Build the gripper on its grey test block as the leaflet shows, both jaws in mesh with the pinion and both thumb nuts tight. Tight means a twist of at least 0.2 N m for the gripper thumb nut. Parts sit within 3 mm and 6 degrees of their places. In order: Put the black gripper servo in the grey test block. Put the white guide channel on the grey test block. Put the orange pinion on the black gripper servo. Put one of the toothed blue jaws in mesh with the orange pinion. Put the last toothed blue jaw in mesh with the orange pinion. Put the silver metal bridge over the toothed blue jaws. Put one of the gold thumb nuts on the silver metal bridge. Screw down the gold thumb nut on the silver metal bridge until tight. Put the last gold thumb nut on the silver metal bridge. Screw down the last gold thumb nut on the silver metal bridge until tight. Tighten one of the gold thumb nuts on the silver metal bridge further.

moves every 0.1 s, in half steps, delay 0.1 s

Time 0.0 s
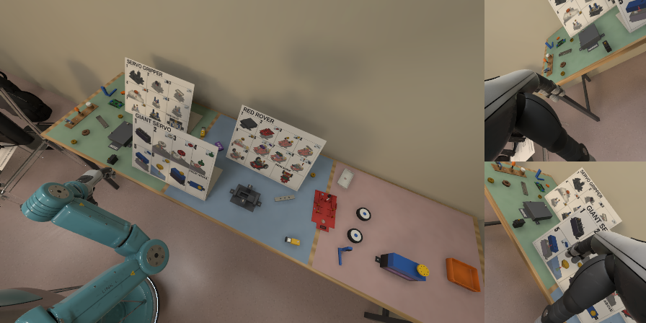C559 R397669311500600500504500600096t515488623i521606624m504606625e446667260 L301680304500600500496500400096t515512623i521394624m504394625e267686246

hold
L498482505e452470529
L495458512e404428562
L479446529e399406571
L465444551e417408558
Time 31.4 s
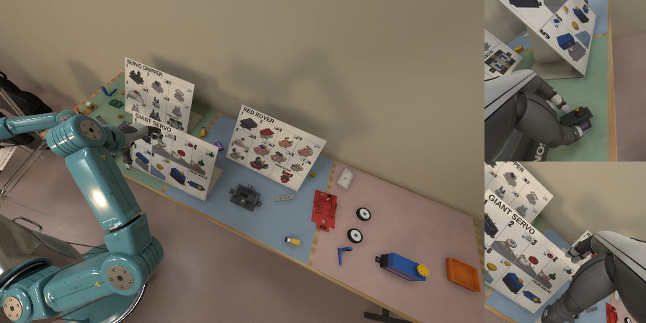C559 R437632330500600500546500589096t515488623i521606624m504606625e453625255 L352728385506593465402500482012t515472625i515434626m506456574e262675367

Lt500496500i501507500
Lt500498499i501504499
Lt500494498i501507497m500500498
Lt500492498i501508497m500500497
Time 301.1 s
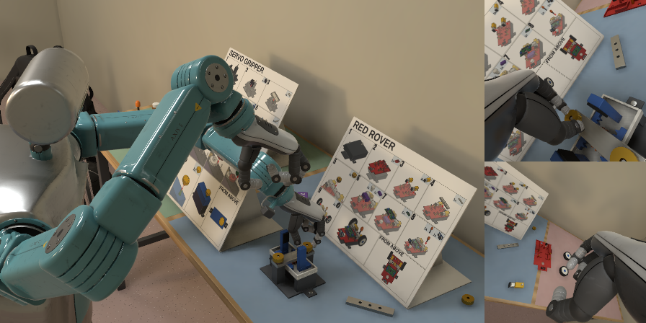C528 R512623457500600500599500514019t517523606i517571607m506543574e454610399 L536709538500600501401500486007t521468624i515437625m506455563e463656590

Lt495464482i507536481
Lt498473489i506528488
Lt498490497i502510497
Lt500501500i500499500
Lt500501500i500499500
Lt500501500i500498500
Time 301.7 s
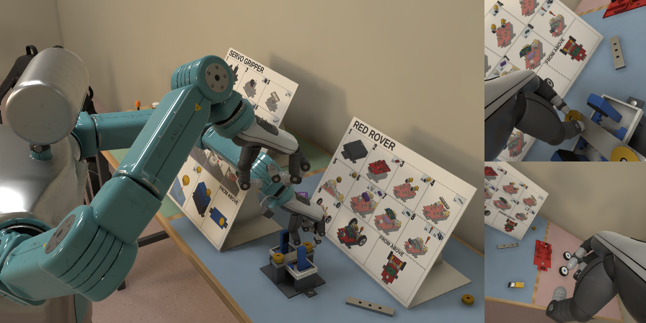C528 R512623457500600500599500514019t517523606i517571607m506543574e454610399 L536709538500600500401500487010t522470624i515435625m506455563e463656590

Lt500502500i500498500
Lt499506500i500495500m500500502
L500500500t496507500i500495500
Lt495504500i500497500m500502507
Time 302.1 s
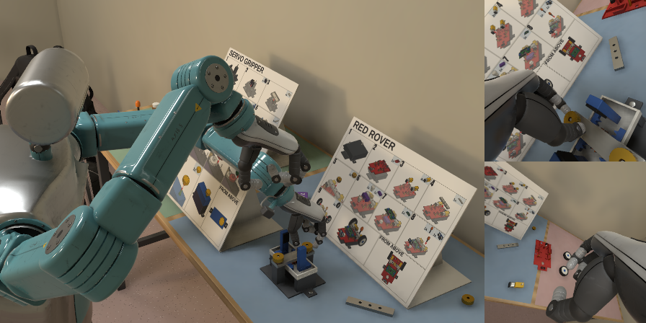C528 R512623457500600500599500514019t517523606i517571607m506543574e454610399 L536709537500600500401500487014t522473625i515433625m506455563e463656590

Lt495501500m500502508
L500500500500498500500i500501500m500501508
L500500500500490500500m500500505
L500500500500480500500
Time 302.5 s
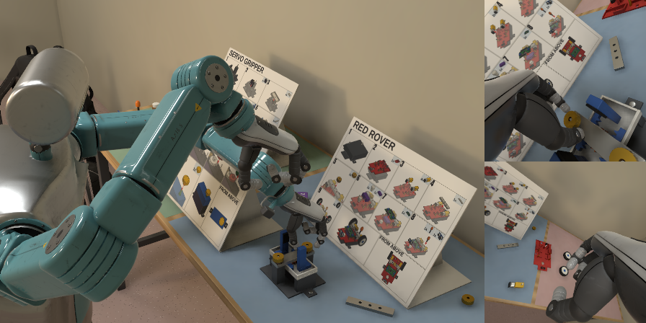C528 R512623457500600500599500514019t517523606i517571607m506543574e454610399 L536709537500600500401500486018t516477625i515430625m506457572e463656589

L500500500500470500500t499500500m500500502
L500500500500462500500
L500500500500456500500
L500500500500456500500e510496460
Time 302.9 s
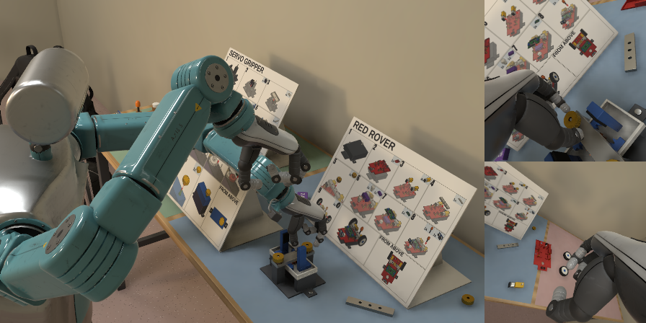C528 R512623457500600500599500514019t517523606i517571607m506543574e454610399 L536709537500600500407500463018t515476625i515430625m506457574e465656583

L500500500500456500500
L500500500500456500500
L498500499502458501500
L500500500502460501500
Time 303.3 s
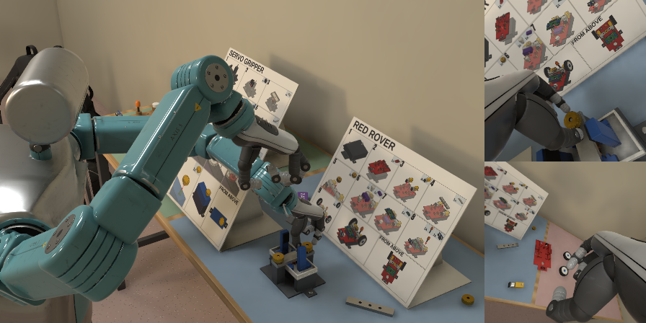C528 R512623457500600500599500514019t517523606i517571607m506543574e454610399 L536709537500600499421500438018t515476625i515430625m506457574e467656577

L500500500500474500500
hold
hold
hold
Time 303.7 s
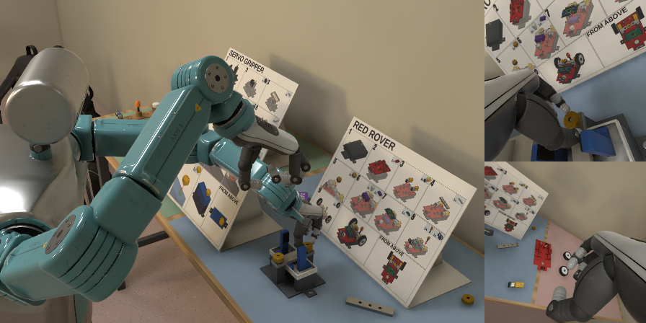C528 R512623457500600500599500514019t517523606i517571607m506543574e454610399 L536709537500600499435500424018t515476625i515430625m506457574e468657571

hold
Lt500494500i500505500
L500500500
Li500506500
Li500506500
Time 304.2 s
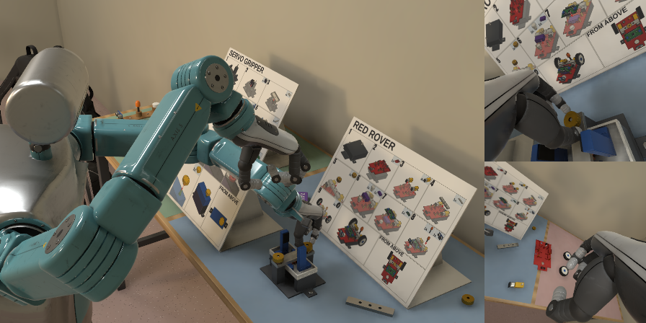C528 R512623457500600500599500514019t517523606i517571607m506543574e454610399 L536709537500600500435500424013t515473625i515433626m506457574e468657571

Lt500499500i500502500
Lt500494498i501505498m500500499
Lt501489497i502510497m500500497
Lt501486496i502513496
Lm500500497
Lt501486496m500500497
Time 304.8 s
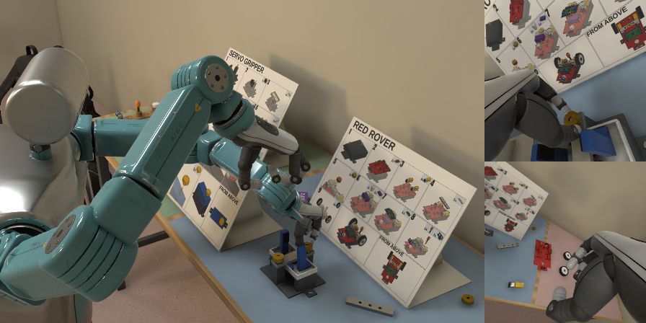C528 R512623457500600500599500514019t517523606i517571607m506543574e454610399 L536709537500600500435500424009t515471624i515436625m507457572e468657571

Lm500500497
Lm500500497
hold
L500500500500512500500t502478492i504521492m500500497
L500500500500530500500t504466485i506532484m500500497
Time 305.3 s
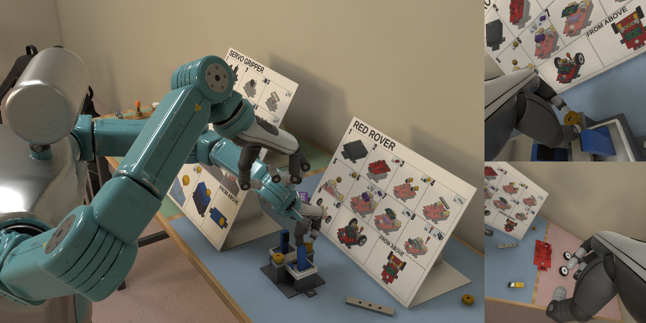C528 R512623457500600500599500514019t517523606i517571607m506543574e454610399 L536709537500600500434500425009t515471624i515436625m507457568e468657571

L501500498500544500500t504463483i507535482m500500497e493492546
L501500498500550500500m500499497
L501498498500552500500
L501498498500550500500
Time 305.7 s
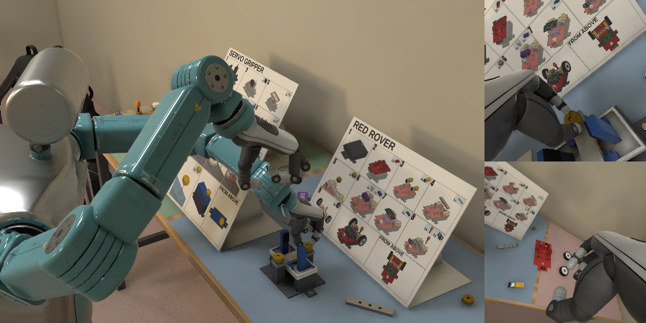C528 R512623457500600500599500514019t517523606i517571607m506543574e454610399 L536709537500600500414500449007t517469624i515437625m507456564e466656579

L501500498498550499500m500499499
L501500498498550499500
L501500498500540500500
Lt495466484i507535482e496494512
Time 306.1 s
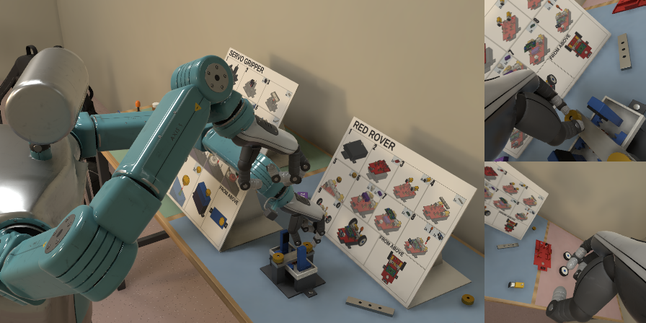C528 R512623457500600500599500514019t517523606i517571607m506543574e454610399 L536709538500600500402501482007t523468624i515437625m507455563e464656589

L503498495497506501500
hold
hold
L500500496500502500500t496482494i504519493
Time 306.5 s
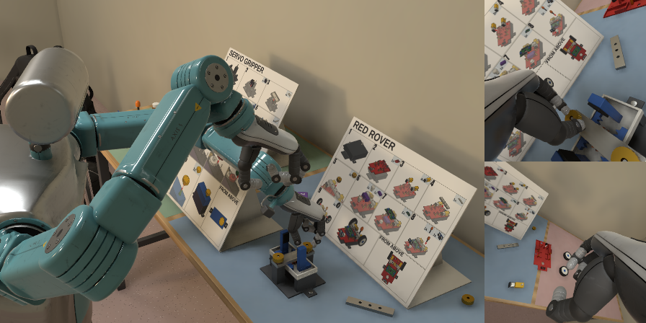C528 R512623457500600500599500514019t517523606i517571607m506543574e454610399 L536709538500600500401500487007t524468624i515438625m507455563e463656590

Lt500499500i500500501
Lt500501500i500499500
Lt500501500i500499500
Lt500502499i500499499
Lt500502499i500498499
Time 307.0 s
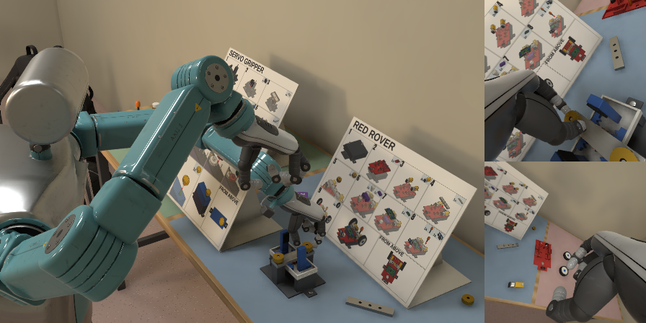C528 R512623457500600500599500514019t517523606i517571607m506543574e454610399 L536709537500600500401500487010t524470624i515435626m507455563e463656590

Lt496506500i500495500m500501504
Lt494505501i500494500m500502507
L500500500500494500500t493504501i500497500m500502507
L500500500500486500500i500500501m499501507
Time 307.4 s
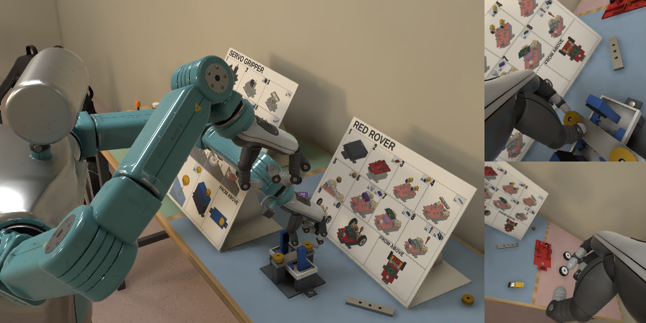C528 R512623457500600500599500514019t517523606i517571607m506543574e454610399 L536709537500600500401500488016t521475624i515430625m507456566e463656590

L500500500500474500500t497501500i500501500
L500500500500464500500t498500500i500501500
L500500500500458500500m500499502
L500500500500456500500
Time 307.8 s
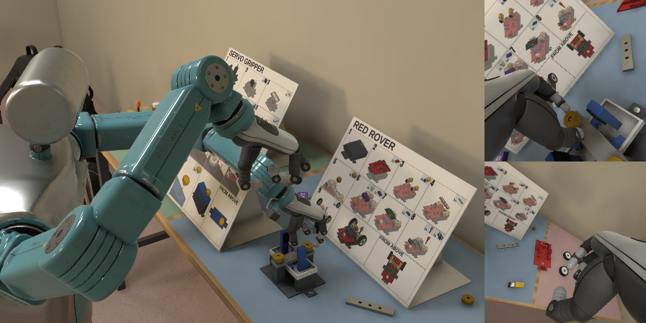C528 R512623457500600500599500514019t517523606i517571607m506543574e454610399 L536709537500600500404500470018t516476624i515430625m506457573e464656586

L500500500502456501500
L500500500502458501500e510496456
L501500498500458500500
L500500500501456498500
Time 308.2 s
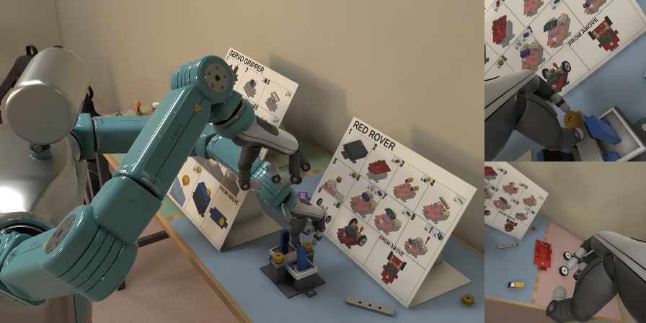C528 R512623457500600500599500514019t517523606i517571607m506543574e454610399 L536709537500600500419499442018t515476624i515430625m506456574e467656578

L498500499501466498500
L498500499500484500500
L500500500
hold
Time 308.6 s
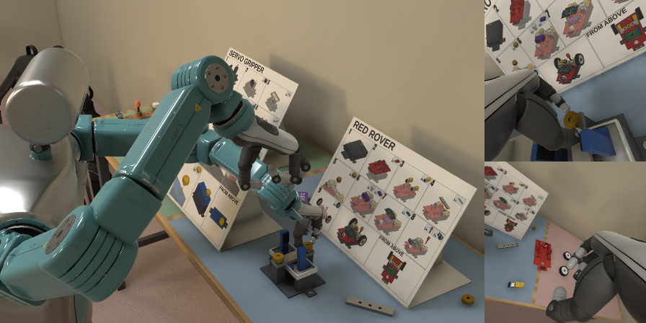C528 R512623456500600500599500514019t517523606i517571607m506543574e454610399 L536709537500600500435500424018t515476624i515430625m506456574e468657571

hold
Lt500495500i500504500
hold
Li500504500
Lt500496500i500505500
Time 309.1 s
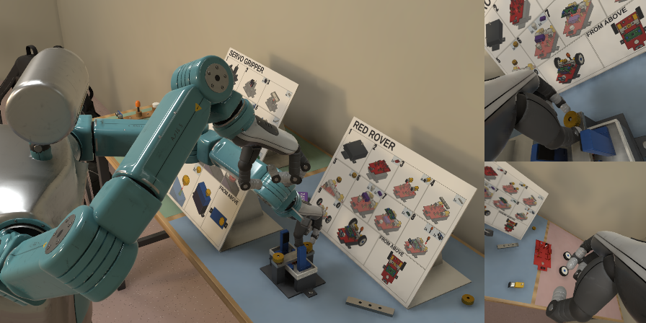C528 R512623457500600500599500514019t517523606i517571607m506543574e454610399 L536709537500600500435500424014t515473624i515432625m506456574e468657571

Lt500501500
Li500502500
Lt500495499i500504499
Lt500490497i501509497m500500497
Lt501486496i502512496
Lm500500497
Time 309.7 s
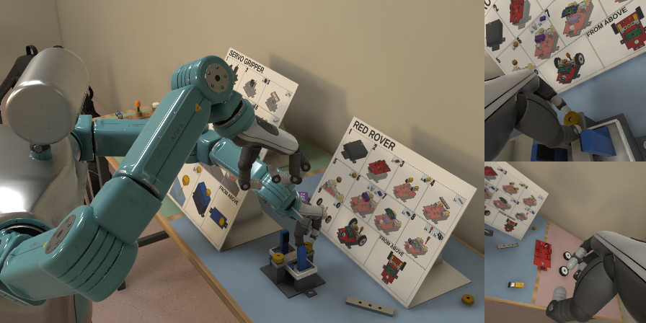C528 R512623457500600500599500514019t517523606i517571607m506543574e454610399 L536709537500600500435500424010t515471624i515436625m506456573e468657571

Li502512497m500500497
L500500500500510500500t502478493i503521492m500500497
L500500500500530500500t503467486i505532485m500500497
L500500500500546500500t504464484i507534483m500500497
L503498499500550500500i507534483m500500497e492492550
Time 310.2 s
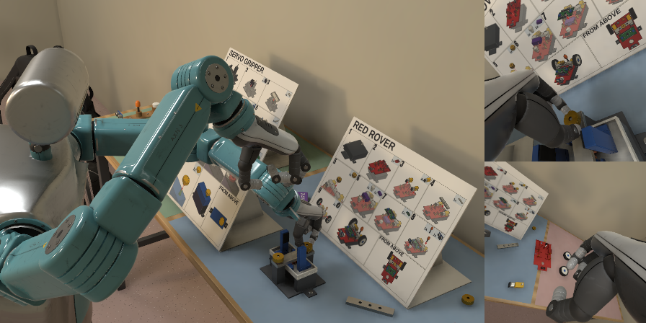C528 R512623457500600500599500514019t517523606i517571607m506543574e454610399 L536709537500600500428500431008t516470624i515437625m506456568e467657574

L505498496500550500500i506534483m500500497
L503498495500552500500m500500497
L501500498498552499500
L501500498498552499500
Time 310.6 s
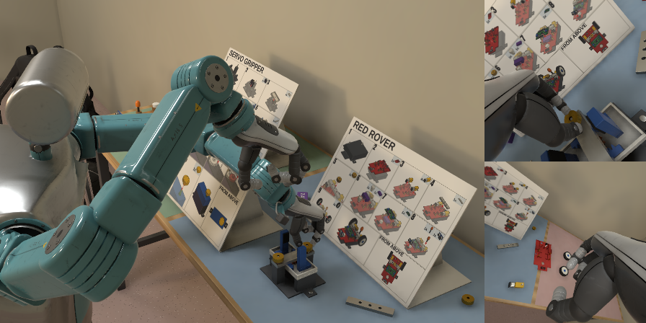C528 R512623457500600500599500514019t517523606i517571607m506543574e454610399 L536709538500600501408500461007t519469624i515437625m506456565e465656584

L502498496498540499500t498465484m500499499
L501498494500520500500
Lt494466484m500499499
hold
